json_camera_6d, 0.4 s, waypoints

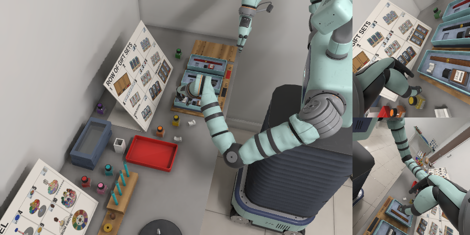R 259 -282 1250, 0 61 79, -36 74 -57, 23, tips 12 15 105, 13 64 106, 5 36 62. L 33 -69 1373, 0 62 79, 76 51 -40, 16, tips 13 -19 104, 13 -60 105, 5 -37 62. Base. Camera 1142, 0 -61 -79
{"right": {"position": [0.259, -0.282, 1.250], "rotation": [0.932, 0.285, -0.224, -0.362, 0.739, -0.568], "gripper": 0.023, "thumb": [0.012, 0.015, 0.105], "index": [0.013, 0.064, 0.106], "middle": [0.005, 0.036, 0.062]}, "left": {"position": [0.033, -0.069, 1.373], "rotation": [0.652, -0.597, 0.468, 0.759, 0.515, -0.399], "gripper": 0.016, "thumb": [0.013, -0.019, 0.104], "index": [0.013, -0.060, 0.105], "middle": [0.005, -0.037, 0.062]}, "base": [0.000, 0.000, 0.000]}

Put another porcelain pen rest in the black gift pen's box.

{"right": {"position": [0.258, -0.286, 1.244], "rotation": [0.933, 0.281, -0.223, -0.359, 0.740, -0.569], "gripper": 0.023, "thumb": [0.013, 0.014, 0.105], "index": [0.013, 0.064, 0.106], "middle": [0.005, 0.036, 0.062]}, "left": {"position": [0.026, -0.013, 1.346], "rotation": [0.913, -0.324, 0.249, 0.409, 0.724, -0.556], "gripper": 0.016, "thumb": [0.013, -0.020, 0.104], "index": [0.012, -0.060, 0.105], "middle": [0.005, -0.036, 0.063]}, "base": [0.000, 0.000, 0.000]}
